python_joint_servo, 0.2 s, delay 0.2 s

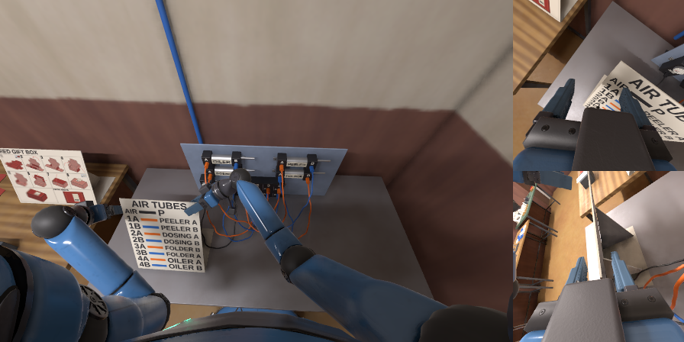R joints -34 27 71 56 -79 -42, 454 261 1056, -25 82 -51, 89 -1 -45, 44. L joints 53 5 124 15 -99 -22, 394 539 1093, 49 23 -84, 42 -91 -1, 80. Torso joints 802. Base. Camera 106 4 1722, 62 3 -78, 4 -100 0
right.servo_j([-0.599, 0.478, 1.239, 0.984, -1.385, -0.733])
right.gripper.move(0.044)
left.servo_j([0.923, 0.094, 2.163, 0.255, -1.732, -0.379])
left.gripper.move(0.080)
torso.move(0.802)
base.move(0.000, 0.000, 0.000)

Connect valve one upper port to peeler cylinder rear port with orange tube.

right.servo_j([-0.515, 0.368, 1.513, 0.940, -1.491, -0.610])
left.servo_j([0.924, 0.093, 2.165, 0.256, -1.733, -0.380])
